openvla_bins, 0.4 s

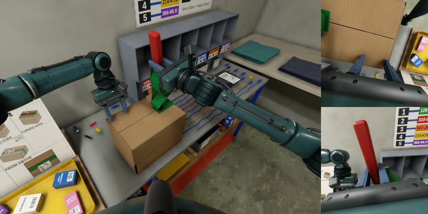R -15 -149 522, -65 -53 54, 75 -57 34, 22. L -167 26 620, 14 82 56, -75 46 -48, 55. Base. Head 0 44. Camera 656, 0 -72 -69

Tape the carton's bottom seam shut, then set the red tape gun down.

105 145 118 152 147 107 1 128 129 129 128 128 128 129 128 128 128 128 128
